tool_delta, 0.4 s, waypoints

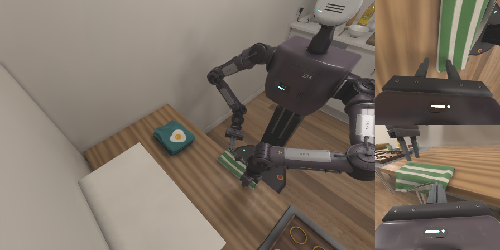R 242 915 615, -32 20 -93, -95 0 32, 2. L 279 883 385, 1 100 5, 75 -3 66, 44. Base. Camera 1725, -2 75 66, 100 3 0

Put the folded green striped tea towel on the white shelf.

R500499500500500500498 L504500500500500500500 B500500500
